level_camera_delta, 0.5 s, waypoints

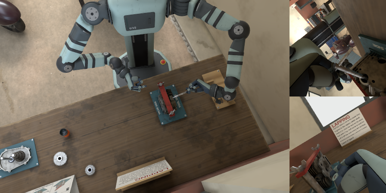R -28 1234 456, 97 17 -16, -16 1 -99, 0, tips 17 37 67, 15 40 104, 5 37 62, -8 34 55. L 191 1194 412, -91 28 -31, 30 -9 -95, 0, tips 12 -52 97, 18 -35 103, 4 -24 94, -9 -37 47. Base. Camera 1335, -2 95 31, 100 2 0

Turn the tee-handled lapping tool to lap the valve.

R501500500t500500500i500499500m500500500r500500500 L501502513445517481500t506481485i496514491m500501500r500501500 B500500500
